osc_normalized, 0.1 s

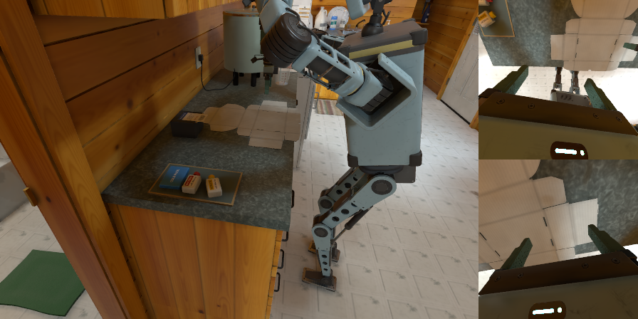R 486 -161 116, -1 0 -100, 21 -98 0, 110. L 385 196 384, 0 0 -100, 0 -100 0, 110. Base. Camera 97 1127 564, 32 -76 -56, -92 -40 1

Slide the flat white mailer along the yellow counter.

[-0.004, 0.046, -0.021, 0.016, 0.014, 0.000, -1.00, 0.000, 0.000, 0.000, 0.000, 0.000, 0.000, -1.00, 0.000, 0.000, 0.000]
